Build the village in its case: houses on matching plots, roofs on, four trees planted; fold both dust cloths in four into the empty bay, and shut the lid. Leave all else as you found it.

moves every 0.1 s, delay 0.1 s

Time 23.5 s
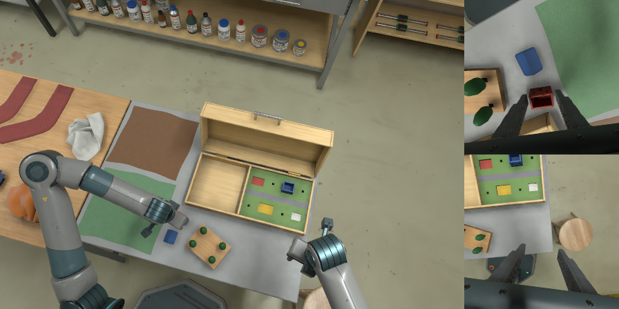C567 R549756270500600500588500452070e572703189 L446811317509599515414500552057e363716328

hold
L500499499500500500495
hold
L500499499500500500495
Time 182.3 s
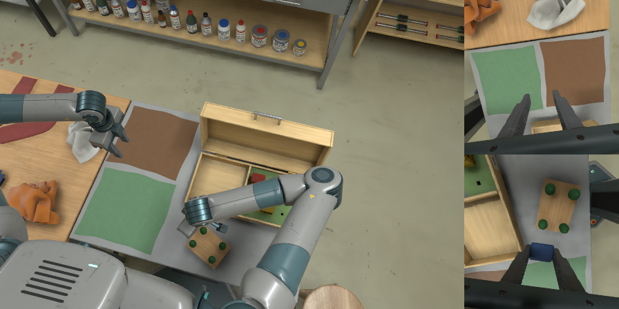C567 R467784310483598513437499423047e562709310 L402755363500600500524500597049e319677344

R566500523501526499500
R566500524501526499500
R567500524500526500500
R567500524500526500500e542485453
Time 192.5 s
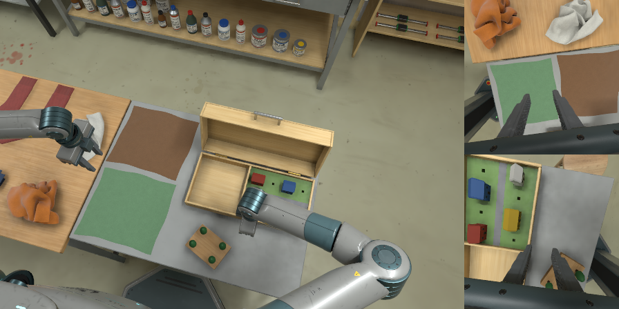C567 R505782302500600500476500403043e570688255 L375755347501600500524499597049e291677327

B467532502
B477522501
B488511500
hold
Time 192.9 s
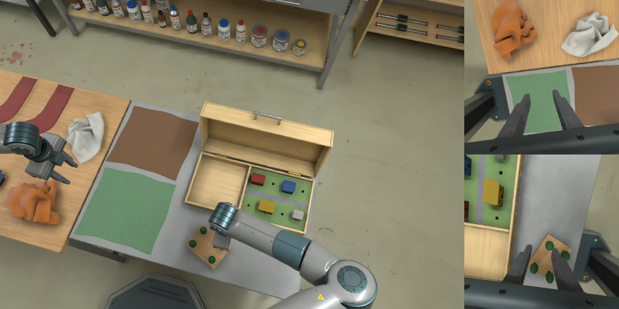C567 R490782293500600500477500403043e557688248 L360755338501600500523499597049e279677319

hold
hold
hold
hold
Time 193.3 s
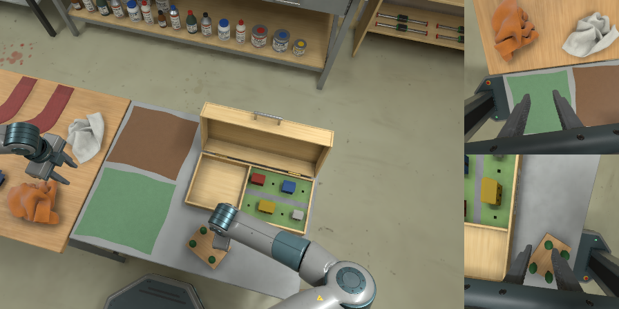C567 R492783294500600500476500403043e558688248 L362755339500600500523500597049e279677319

hold
hold
hold
R500505498
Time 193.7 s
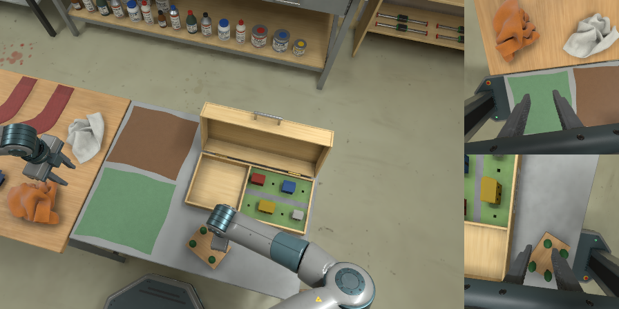C567 R490783294500600500477500403043e557688248 L361755338500600500523500597049e279677319

R498510495 L500499499
R496517491
R494523489500501500500
R494529488
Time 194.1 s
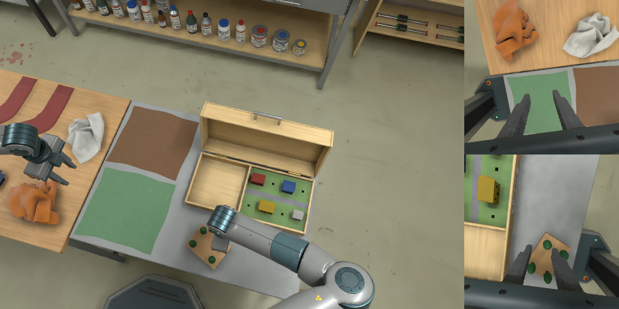C567 R490785293500600500476500403043e557690248 L361755338500600500523500597049e279677319

R494534489
R496536491
R497535494
R498531497e494516505
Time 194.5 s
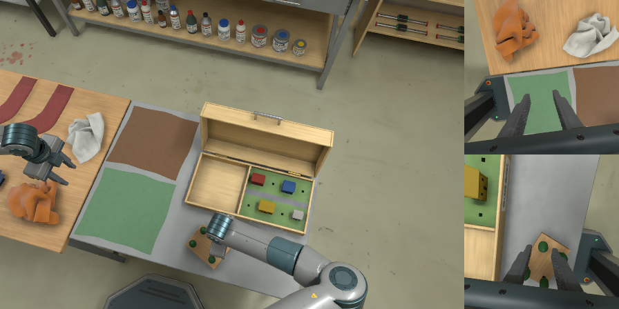C567 R489796290500600500476500403043e556697249 L361755338500600500523500597049e279677319

R499527498e494513506
R500522499
R500517499
hold
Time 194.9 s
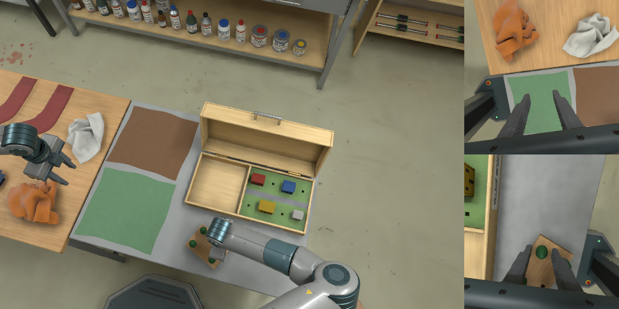C567 R488805289500600500476500403043e554701250 L361755338500600500523500597049e279677319

hold
hold
hold
hold
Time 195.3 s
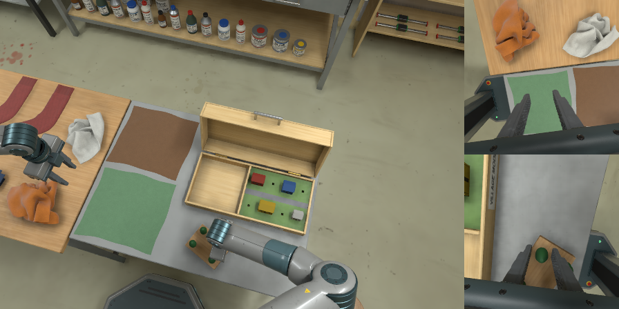C567 R488807289500600500476500403043e554702250 L361755338500600500523500597049e279677319

hold
R500500499500500500496
hold
R500499499500500500496
hold
R500499499500500500496
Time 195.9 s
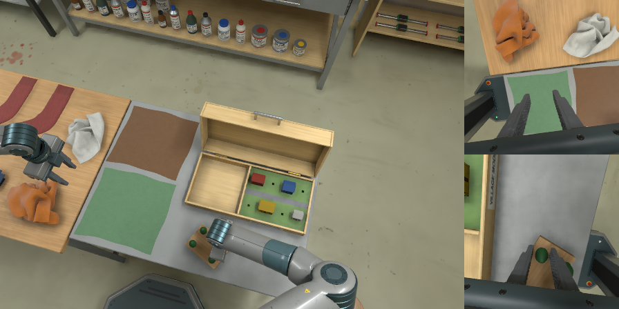C567 R488807289500600500476500403036e554702250 L361755338500600500523500597049e279677319

hold
R500499499500500500496
hold
R499499499500500500496
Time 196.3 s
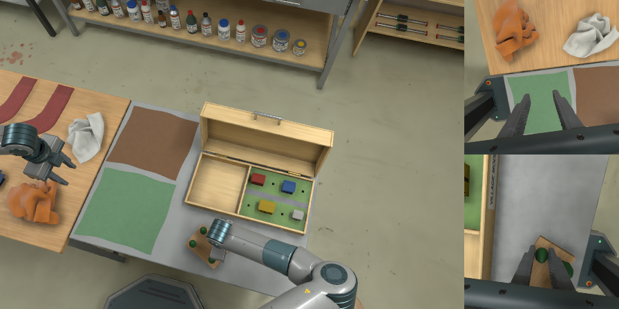C567 R488807289500600500476500403028e554702250 L361755338500600500523500597049e279677319

hold
R499500499500500500496
hold
hold
R500499499
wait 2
R500490499
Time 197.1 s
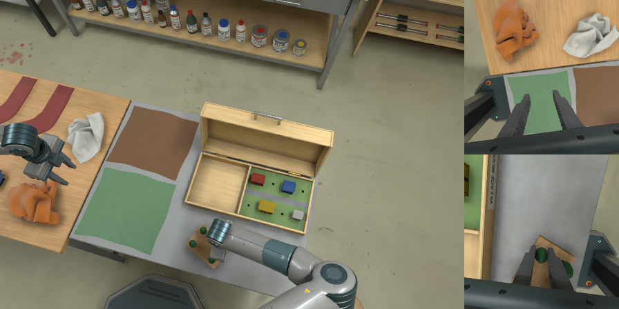C567 R488807289500600500476500403025e554702250 L361755338500600500523500597049e279677319

R500480499
R500467499
R500457499
R502447501e508470496
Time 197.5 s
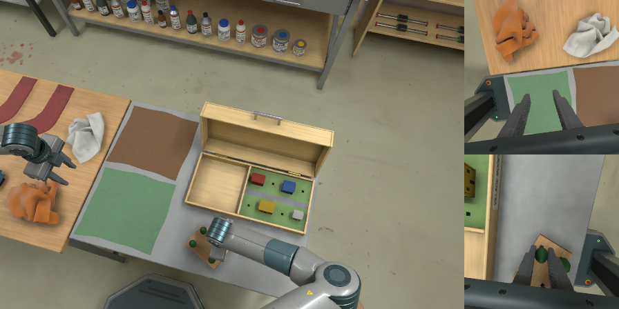C567 R488801289500600500476500403025e555700249 L361755338500600500523500597049e279677319

R506443503e508466495
R518449511
R532461519
R544476527
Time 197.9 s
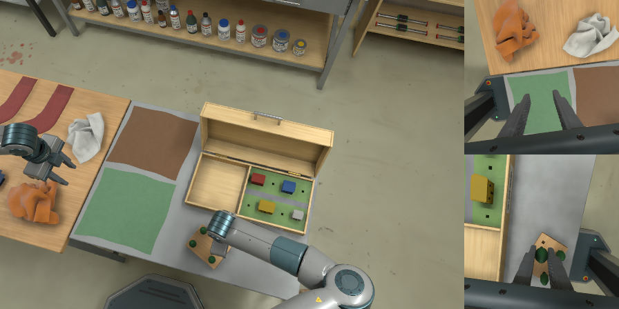C567 R492784292500600500476500403025e559688246 L361755338500600500523500597049e279677319

R551487532
R553494534
R555497535
R555498536
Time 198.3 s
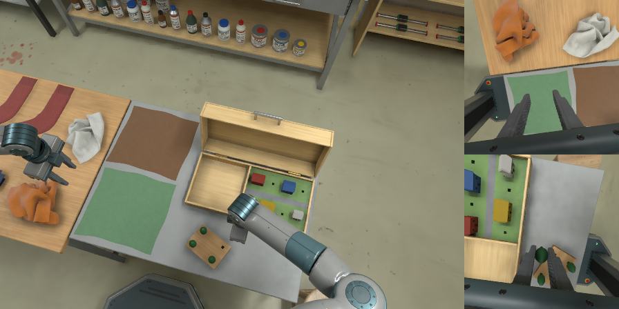C567 R506781301499600499476499403025e560685242 L361755338500600500523500597049e279677319

R555499536
R555499535e498497506
R555499535e497496509
R555498535
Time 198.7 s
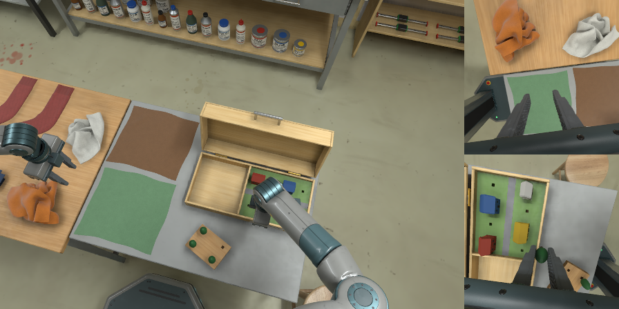C567 R523781312499600499476499403025e561684241 L361755338500600500523500597049e279677319

R555498536
R555498536
R555498535
R555498535
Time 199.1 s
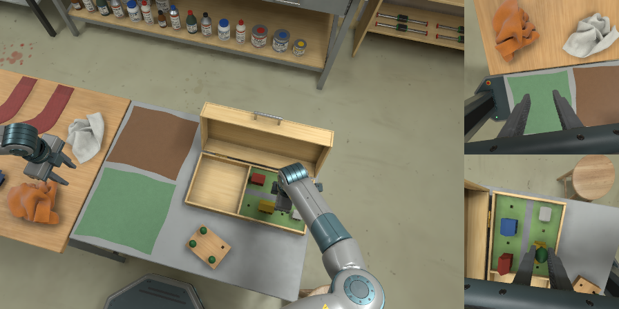C567 R540780324499600499476499403025e559684245 L361755338500600500523500597049e279677319

R555498535
R554500535
R553504534
R544516529
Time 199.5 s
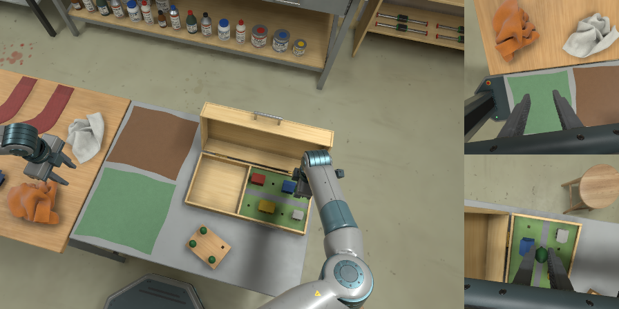C567 R557780335499600499476499403025e556686253 L361755338500600500523500597049e279677319

R533528521
R520537512
R509538506
R503534501
